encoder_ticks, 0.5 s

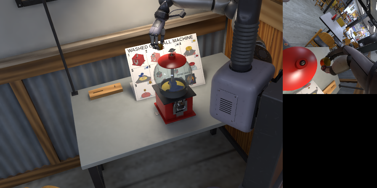R joints 123 48 71 86 -37 -78 -60, 479 -106 1145, -1 0 -100, -8 100 0, 22, tips 13 20 104, 20 55 105, 5 53 105, -9 36 47. Torso joints 795. Base. Camera -234 697 1715, 58 -53 -61, -73 -67 -11
3446,2591,2854,3025,1627,1156,1367,22,13,20,104,20,55,105,5,53,105,-9,36,47,795,0,0,2048

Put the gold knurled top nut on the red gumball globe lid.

3409,2567,2890,2975,1660,982,1142,7,14,33,101,19,48,103,5,48,103,-9,36,47,795,0,0,2048
